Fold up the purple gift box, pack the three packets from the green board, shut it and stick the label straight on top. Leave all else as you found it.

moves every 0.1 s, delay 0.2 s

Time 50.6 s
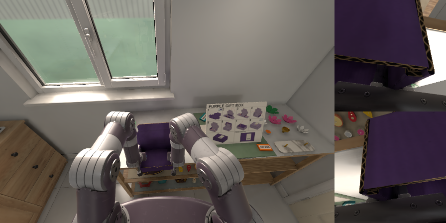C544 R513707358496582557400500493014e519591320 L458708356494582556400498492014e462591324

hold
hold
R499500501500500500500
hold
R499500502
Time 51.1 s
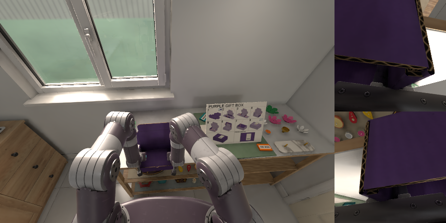C544 R513707357496583555400500493014e519590320 L458707355494582557400498492014e462591324

hold
R500499500500500500500
hold
hold
hold
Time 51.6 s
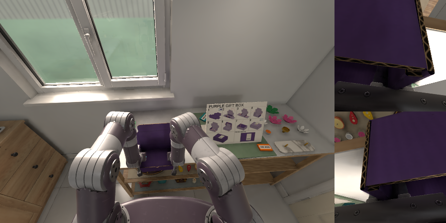C544 R513707357495583555400500493014e519590320 L458707355494582557400498492014e462591323

R500499499500500500500
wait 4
R500499500500500500516
hold
R500500500
hold
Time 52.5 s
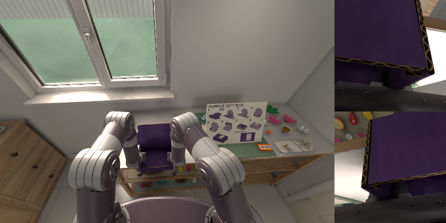C544 R513707357495584555400499492030e519590320 L458707355494582557400498493014e462591323

R500495496504502499500
R501486487506502499500
R501477479
R501471476
R502467479500502500500 L501504504
